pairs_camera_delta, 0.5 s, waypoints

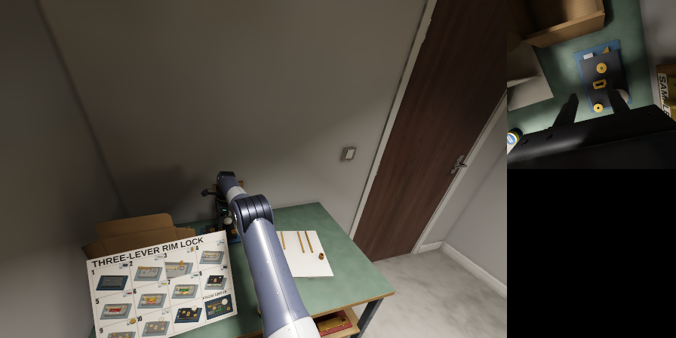R -161 243 895, -20 89 41, -26 -46 85, 54. Base. Camera 776, 0 -88 -47

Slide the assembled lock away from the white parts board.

position x=+7 y=-7 z=-22 rotation rx=-0.1 ry=+0.0 rz=-0.1
